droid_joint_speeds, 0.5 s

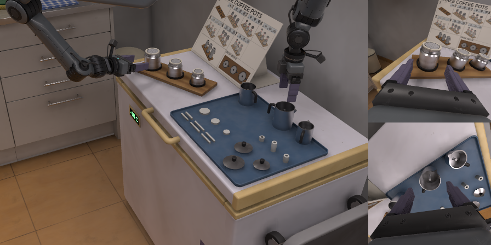R joints 64 99 -113 113 -42 -13 -15, 196 -524 144, 1 0 -100, -93 -37 -1, 82. L joints 19 33 -103 79 59 -2 -132, 384 84 66, 84 -50 -23, -51 -86 0, 80. Torso joints 614. Base. Camera -1231 -519 951, 80 20 -57, 26 -97 3

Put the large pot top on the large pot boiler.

[-0.06, -0.09, -0.06, -0.10, 0.13, 0.02, 0.00, 0.13, 0.00, 0.00, 0.00, 0.00, 0.00, 0.00, 0.00, 0.15, 0.000, 0.000, 0.000, 0.000]
